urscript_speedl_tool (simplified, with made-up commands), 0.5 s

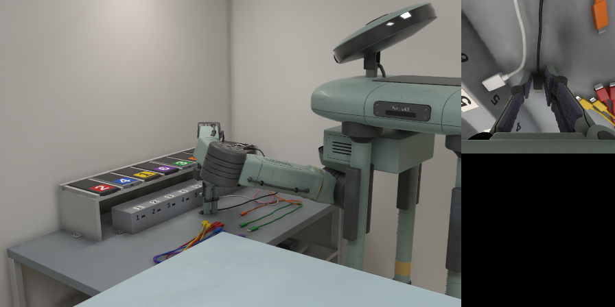R -80 548 1547, -4 100 7, 46 8 -88, 22. Base. Camera 570, 0 23 97, 100 2 0

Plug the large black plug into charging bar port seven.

speedl(in_tool([0.000, 0.000, 0.002, 0.00, 0.00, 0.00]), a=5)
rq_move(255)
set_base([0.000, 0.000, 0.000])
